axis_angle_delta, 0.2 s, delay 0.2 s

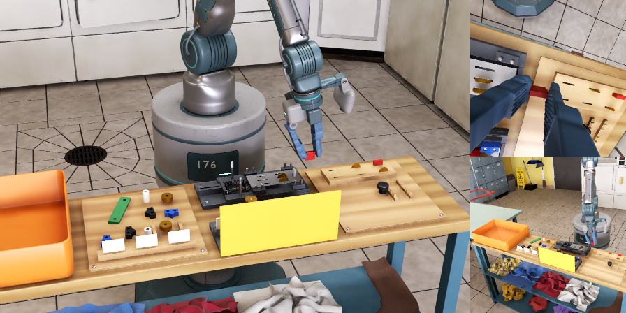R 404 237 882, -2 18 -98, -15 97 18, 23. Base. Camera 1927 -116 1725, -87 9 -48, 10 100 0

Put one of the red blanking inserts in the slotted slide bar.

position: 1.3 -7.5 -1.3; rotation: 0.81 0.58 0.04 0.3; gripper: 1.8
base: 0.0 0.0 0.0
